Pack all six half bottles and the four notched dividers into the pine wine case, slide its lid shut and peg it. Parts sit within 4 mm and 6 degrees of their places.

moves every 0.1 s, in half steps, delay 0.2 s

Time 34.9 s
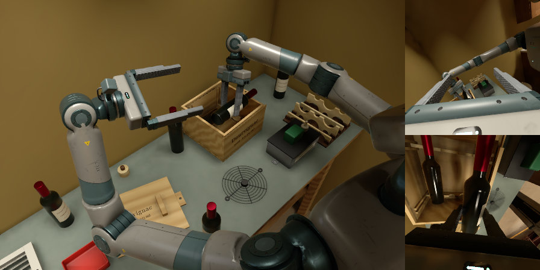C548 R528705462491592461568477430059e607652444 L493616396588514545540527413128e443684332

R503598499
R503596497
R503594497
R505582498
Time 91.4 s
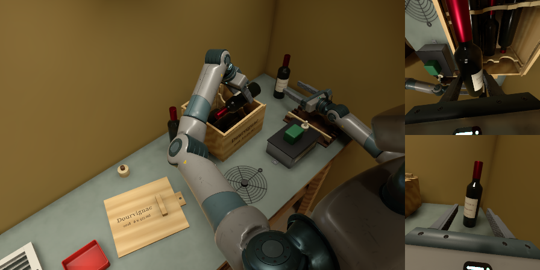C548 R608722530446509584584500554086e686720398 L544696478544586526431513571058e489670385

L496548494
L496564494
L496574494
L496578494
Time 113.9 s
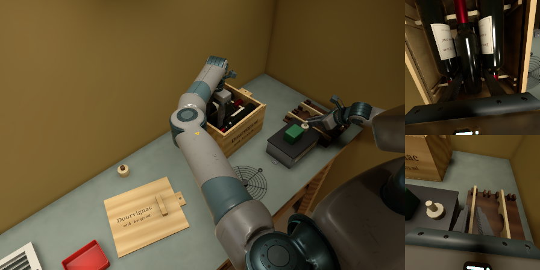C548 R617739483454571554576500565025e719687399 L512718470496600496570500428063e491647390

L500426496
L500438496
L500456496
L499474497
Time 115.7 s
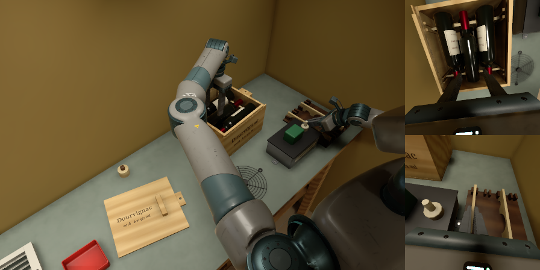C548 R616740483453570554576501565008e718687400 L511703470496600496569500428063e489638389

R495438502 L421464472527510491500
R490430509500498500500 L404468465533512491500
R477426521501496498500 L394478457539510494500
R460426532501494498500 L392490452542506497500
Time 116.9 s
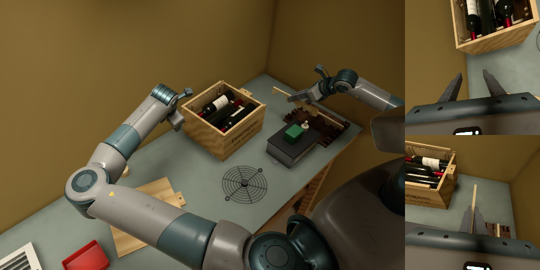C548 R593709497450571550571500570008e693688423 L467701447495584554564544438063e432650330

R387448516 L462506443523494507500
R385452514 L477502459516496504500
R383460509 L489500479
R382468506
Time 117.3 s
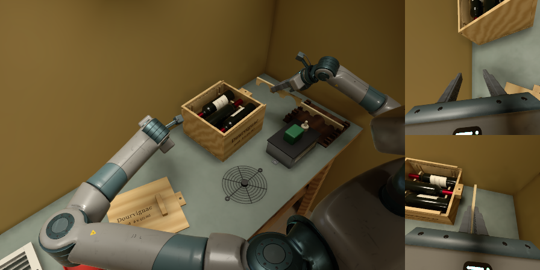C548 R574700501450571550571500571008e674688433 L457703434488572568564558449063e427654312

R380480501501502503500
R379490496
R388500491
R404506489500502500500
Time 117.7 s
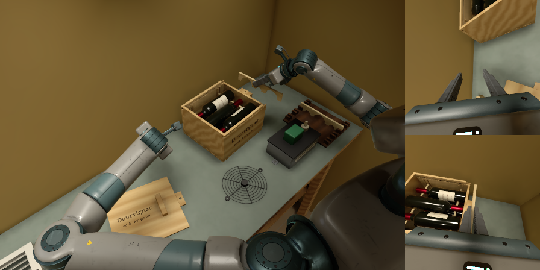C548 R550695502450570551571500570008e654687439 L456704433487571569564559451063e427655310

R431508490
R456508492
R479504494
R493502497
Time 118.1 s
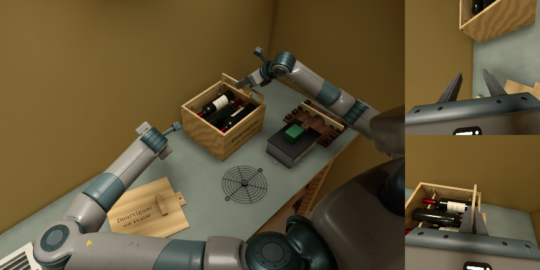C548 R536697501451571551572500569008e641687440 L456704433487571569564559451063e427655310

hold
R503498499
hold
hold
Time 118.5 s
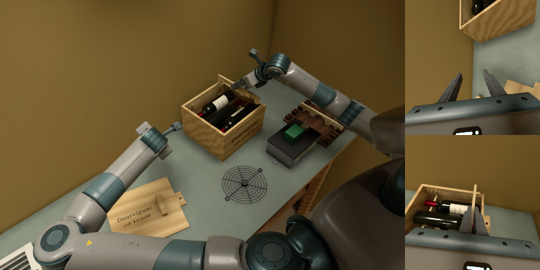C548 R535697501451571551572500569008e640687440 L456704433487571569564559451063e427655310

hold
hold
R504498500 L504498500
R506498500
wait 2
R503498499
hold
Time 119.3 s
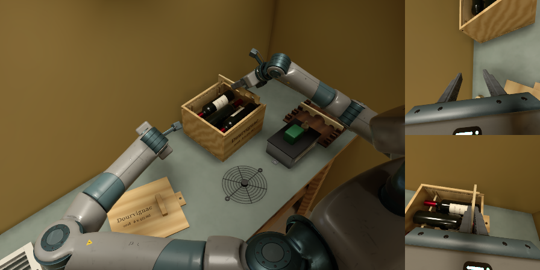C548 R535697501451570551572500569008e640687440 L456704433487571569564559451063e427655310

hold
R503500499
R503504499
R503510499
R503512499
R503514499
R503512497
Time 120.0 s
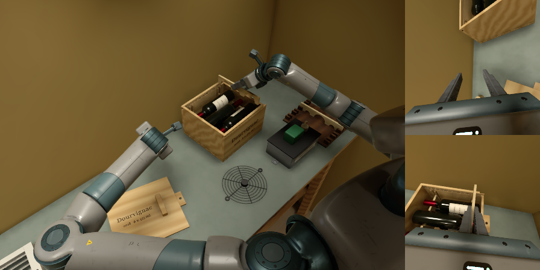C548 R535699501451570551572500569008e640688439 L456704433487571569564559451063e427655310

R503512497
R503512499
R503512499
R503512499
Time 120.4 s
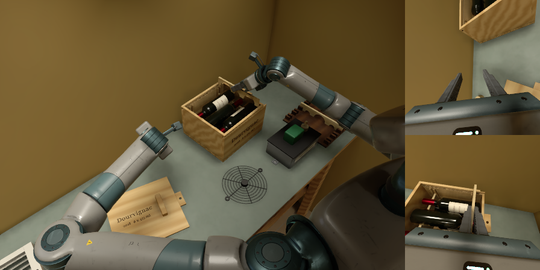C548 R536701501451571551572500569008e641689438 L456704433487571569564559451063e427655310

R503512499
R503512499
R503512499
R503514499
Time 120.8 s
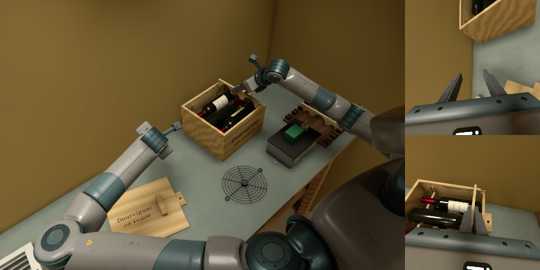C548 R535703501451570551572500569008e641691438 L456704433487571569564559451063e427655310

R503514499
R503512499
R503512499
R503512499
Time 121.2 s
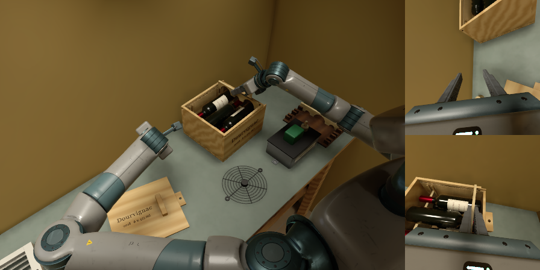C548 R536706501451571551572500569008e642692437 L456704433487571569564559451063e427655310

R503512499
R503512499
R503512497
R503512497
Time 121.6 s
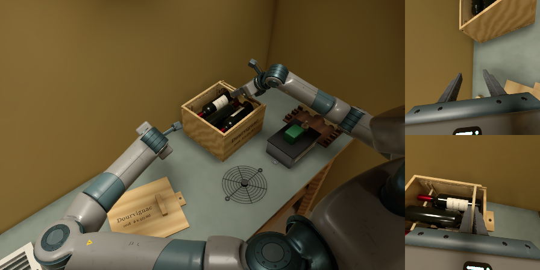C548 R536709501451570551572500569008e642693437 L456704433487571569564559451063e427655310

R501512496
R501512498
R501512498
R503512499
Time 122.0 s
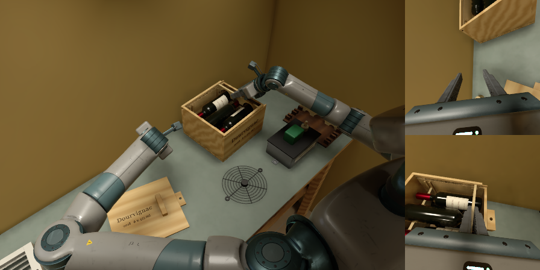C548 R536711501451571551572500569008e642694436 L456704433487571569564559451063e427655310

R503512499
R503512499
R503510499
R503506499
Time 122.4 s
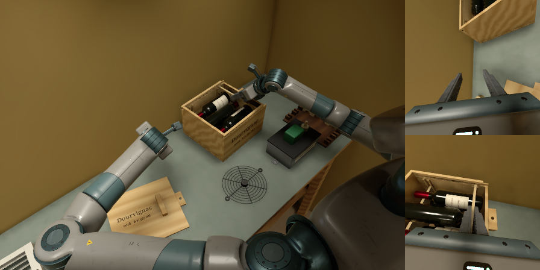C548 R536714501451570551572500569008e642695435 L456704433487571569564559451063e427655310

hold
hold
hold
R503498499500500500514
R503496499
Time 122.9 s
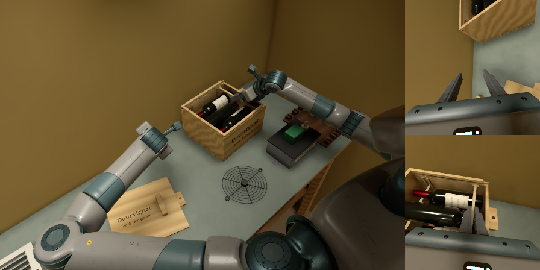C548 R536715501451570551572500569008e643696435 L456704433487571569564559451063e427655310

R503490497
R507482494
R510466491
R513450488
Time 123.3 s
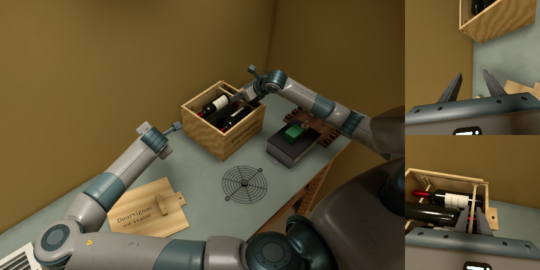C548 R536714501451571551572500569022e643695435 L456704433487571569564559451063e427655310

R522434487497500501500
R533424487495498502500
R554426487490498505500
R577438489484498507500
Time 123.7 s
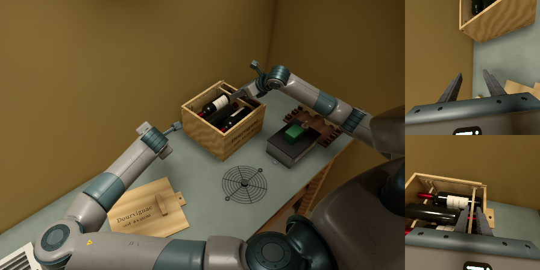C548 R538706499450571551572501569022e645691437 L456704433487571569564559451063e427655310

R602460492482496508500
R619480492480496507510
R629502494483496506500
R631514495487498506500
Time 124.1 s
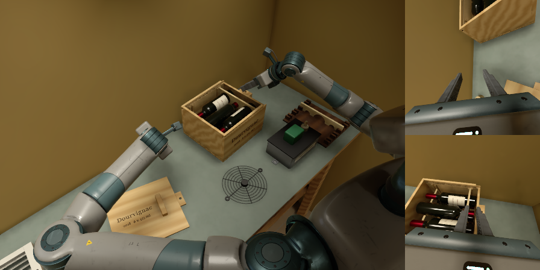C548 R554696498447573543570511570030e658688438 L456704433488571569564559451063e427655310

R629528498492498505500
R629536500
R626546501499500502500
R625552503503500499500
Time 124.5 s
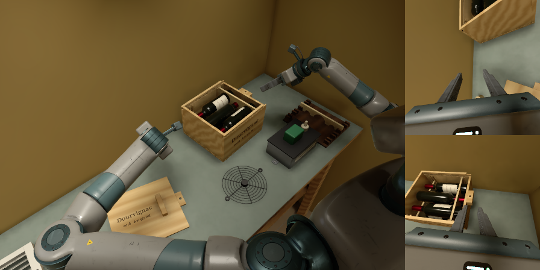C548 R576700498444574537569517570032e678688431 L457704433487571569564559451063e427655310

R623556503505502498500
R623556504508502497500
R623556504510504495500
R623554504513504494500
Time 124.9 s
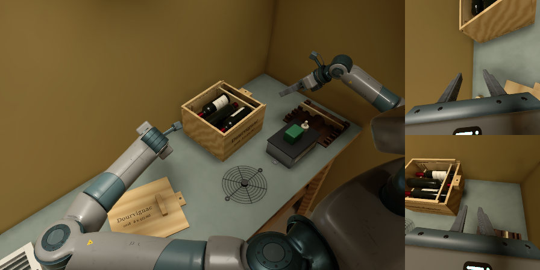C548 R597709498444573540570515570032e697688421 L457704433487571569564559451063e427655310

R624552505514506492500
R624548505514508492500
R618542505512508492500
R606532502512508492500
